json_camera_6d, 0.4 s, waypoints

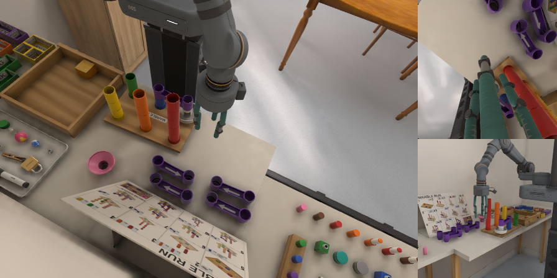R 2 -41 760, -10 48 87, -41 78 -47, 56. Base. Camera 791, 11 -48 -87
{"arm": {"position": [0.002, -0.041, 0.760], "rotation": [0.908, 0.404, -0.113, -0.406, 0.781, -0.475], "gripper": 0.056}, "base": [0.000, 0.000, 0.000]}

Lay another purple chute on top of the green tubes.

{"arm": {"position": [0.044, 0.102, 0.721], "rotation": [0.901, 0.414, -0.132, -0.423, 0.767, -0.483], "gripper": 0.056}, "base": [0.000, 0.000, 0.000]}
